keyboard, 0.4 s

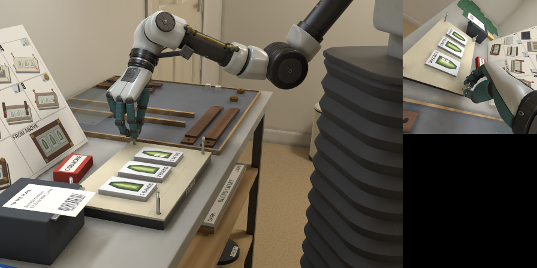R -137 379 1017, 2 100 -3, -44 -2 -90, 9, tips 15 33 125, 24 56 126, 6 57 125, -10 43 56, -22 42 51. Base. Camera 434, 1 35 94, 100 -3 0

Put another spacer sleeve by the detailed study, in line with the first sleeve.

> a1 f12 x9
